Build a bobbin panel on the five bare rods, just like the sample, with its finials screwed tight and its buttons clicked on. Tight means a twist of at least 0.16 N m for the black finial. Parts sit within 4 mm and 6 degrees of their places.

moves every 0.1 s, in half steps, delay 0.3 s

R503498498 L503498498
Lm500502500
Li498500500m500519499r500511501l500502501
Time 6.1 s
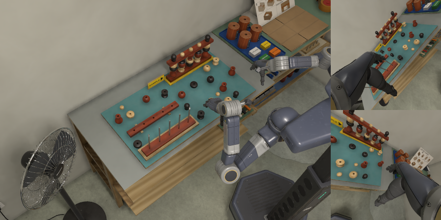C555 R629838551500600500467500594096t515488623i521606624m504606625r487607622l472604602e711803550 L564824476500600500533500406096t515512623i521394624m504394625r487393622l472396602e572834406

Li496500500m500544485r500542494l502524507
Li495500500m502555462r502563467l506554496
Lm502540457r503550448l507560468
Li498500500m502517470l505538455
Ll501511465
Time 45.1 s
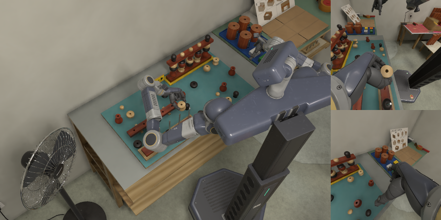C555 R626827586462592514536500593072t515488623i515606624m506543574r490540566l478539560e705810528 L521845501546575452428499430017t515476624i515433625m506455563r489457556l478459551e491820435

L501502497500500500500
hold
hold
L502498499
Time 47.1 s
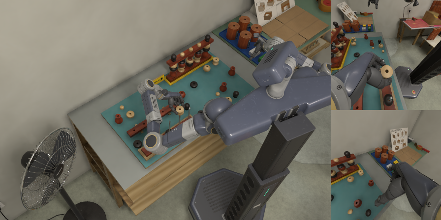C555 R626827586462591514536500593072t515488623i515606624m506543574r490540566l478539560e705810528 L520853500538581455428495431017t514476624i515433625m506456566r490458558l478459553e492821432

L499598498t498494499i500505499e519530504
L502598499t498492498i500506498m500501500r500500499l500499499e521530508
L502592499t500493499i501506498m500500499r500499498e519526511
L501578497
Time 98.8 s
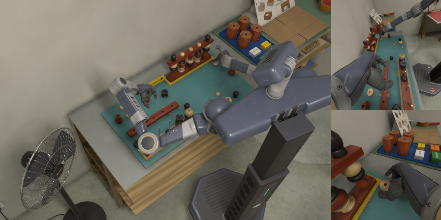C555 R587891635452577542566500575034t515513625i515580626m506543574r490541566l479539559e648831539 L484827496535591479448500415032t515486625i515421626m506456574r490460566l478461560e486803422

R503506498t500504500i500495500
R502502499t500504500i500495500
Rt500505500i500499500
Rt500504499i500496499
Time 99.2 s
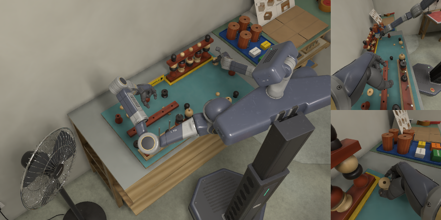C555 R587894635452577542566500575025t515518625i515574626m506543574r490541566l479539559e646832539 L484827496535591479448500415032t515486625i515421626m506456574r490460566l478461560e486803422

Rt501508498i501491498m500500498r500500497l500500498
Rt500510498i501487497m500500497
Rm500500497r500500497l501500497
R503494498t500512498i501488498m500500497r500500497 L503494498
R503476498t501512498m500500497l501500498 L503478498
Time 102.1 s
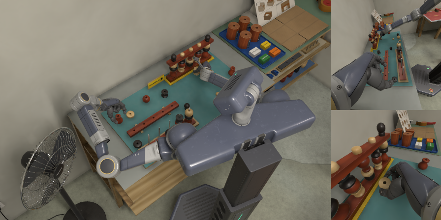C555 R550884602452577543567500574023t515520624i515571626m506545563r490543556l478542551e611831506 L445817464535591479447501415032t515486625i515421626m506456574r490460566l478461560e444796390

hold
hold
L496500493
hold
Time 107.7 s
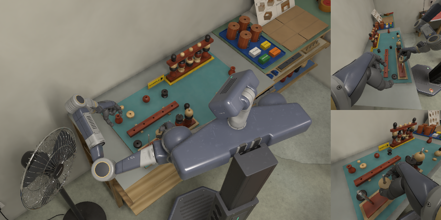C555 R494875479439577518529500596023t515520624i515571626m506545563r490543556l478542550e585845480 L444817463535591479447500415032t515486625i515421626m506456574r490460566l478461560e442796390

R502518499t500503500i500497500
R502506499t500499500i500501500
R503500498t500498500i500502500
Rt500497500i500503500
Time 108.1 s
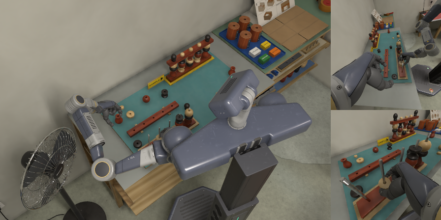C555 R495886479439577518529500596024t515520624i515571626m506545563r490543556l478542550e586846479 L444817463535591479447500415032t515486625i515421626m506456574r490460566l478461560e442796390

Rt500496500i500504500
Rt500496500i500506500m500499505r500498503l500498504
Rt500498500m500498507r500499503l500499503
Rm500498508r500498506l501498505
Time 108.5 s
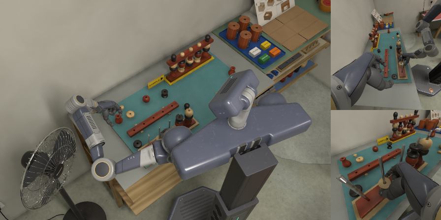C555 R495887479439577518529500596029t515516624i515575626m506545563r490543556l478542550e586846478 L444817463535591479447500415032t515486625i515421626m506456574r490460566l478461560e442796390

R503490501m500500506r500499504l501499503
R503466501r500500502
R503438501m500501502r500500502l500500502
R503414501r500500502e483484518
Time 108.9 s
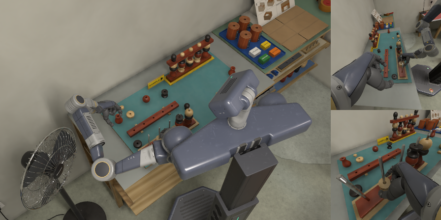C555 R495886479439577518528500596032t514514624i515580626m506543572r490541562l479539556e586846479 L444817463535591479447500415032t515486625i515421626m506456574r490460566l478461560e442796390

R501398502m500500501r500500502l500500502e475476523
R502394503r500500502e469474522
R507396507502500499500l501500502e471474521
R517398515e476472522
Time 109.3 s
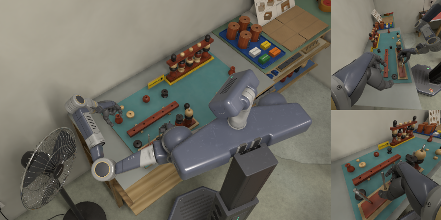C555 R495865479439577518529500596033t514514624i515580626m506544574r490541564l478539558e583843482 L444817463535591479447500415032t515486625i515421626m506456574r490460566l478461560e442796390

R529406527499502498500t500502500i500498500r500499501e488474526
R544422546498504497500t501506499i501494499m500500499r500499500l500500499e509480532
R558444560498504497500t500501500i500499500m500500501r500499501l500499500e532490534
R567472571500506496500t500506499i500494499m500500499r500500499l500500499e553504530
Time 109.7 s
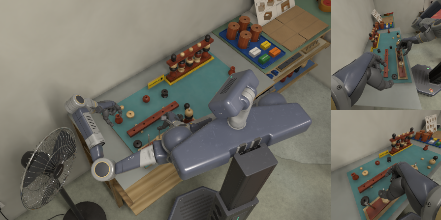C555 R498846483440578518529500596032t514514624i515579626m506544574r490541566l479539560e579837487 L444817463535591479447500415032t515486625i515421626m506456574r490460566l478461560e442796390

R572494575498506494500t500501500i500498500m500500501r500500501l500500501e569512522
R573510574498506494500t500500501i499500500e580518513
R572518572500506496500i500502500r500500501e584520505
R572522572498506497500t500499500e585518496
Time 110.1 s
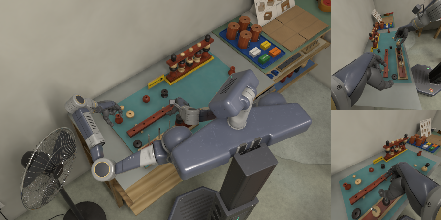C555 R512839498444581519533500595024t515520624i515573625m506544574r490540566l478539559e590837494 L444817463535591479447500415032t515486625i515421626m506456574r490460566l478461560e442796390

R571522573497506495500e582514490
R572522575498506494500e576512485
R573522574498506494500e571510481
R573522574498508494500e565508480
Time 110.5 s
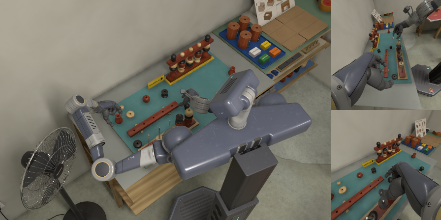C555 R527844515448583520537501593027t515518624i515575625m506544575r490540566l478539560e610842493 L444817463535591479447500415032t515486625i515421626m506456574r490460566l478461560e442796389

R573520574498508494500e558504479
R571520573497506495500e554502480
R572522575497506495500e548498481
R573522574500506496500e544496486
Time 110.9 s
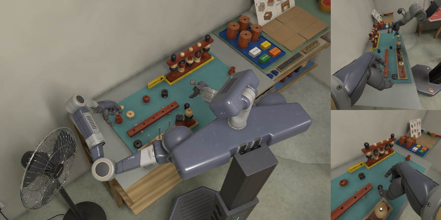C555 R543849532453586521541501591027t515518624i515575625m506544575r490540566l478539560e625844489 L444817463535591479447500415032t515486625i515421626m506456574r490460566l478461560e442796389

R573520574500506496500e538494490
R572520572498506494500e530490495
R571520573498506494500e528488499
R571524573498506497500e525486503
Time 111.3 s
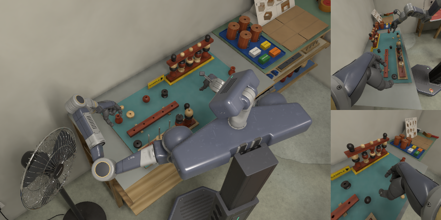C555 R559854549457588521545501589027t515518624i515575625m506544575r490540566l478539560e635843485 L444817463535591479447500415032t515486625i515421626m506456574r490460566l478461560e442796389

R572524575498506497500e523486507
R571526573500506496500e518484510
R569528575500504496500e516482514
R568530573500504496500e512482516
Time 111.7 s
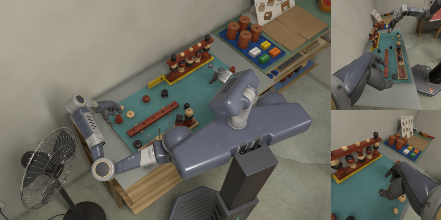C555 R574859566461590521548501587027t515518624i515575625m506544575r490540566l478539560e640840485 L444817463535591479447500415032t515486625i515421626m506456574r490460566l478461560e442796389

R566532574e509482518
R564536573499502498500e505480523
R564540573499502498500e500478526
R561542573502502499500e495476529
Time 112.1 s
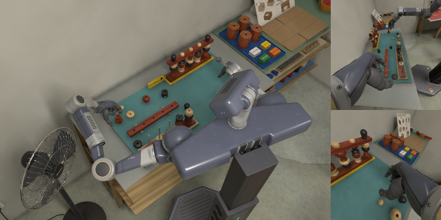C555 R591868585464591521551500586027t515518624i515575625m506544575r490540566l478539560e644836489 L444817463535591479447500415032t515486625i515421626m506456574r490460566l478461560e442796389

R558542572e489474535
R554542570
R548538560
R535528544
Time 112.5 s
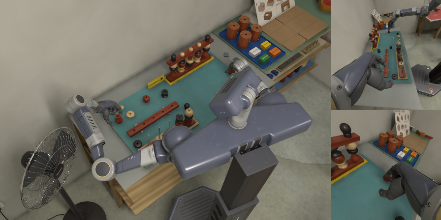C555 R603876600465591521552500586027t515518624i515575625m506544575r490540566l478539560e643830495 L444817463535591479447500415032t515486625i515421626m506456574r490460566l478461560e442796389

R522518526
R512510516
R507506507
hold
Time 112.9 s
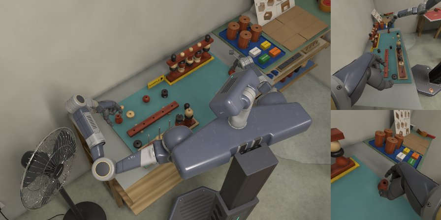C555 R612883611465591521552500586027t515518624i515575625m506544575r490540566l478539560e639826502 L444817463535591479447500415032t515486625i515421626m506456574r490460566l478461560e442796389

hold
hold
hold
hold
R499500498
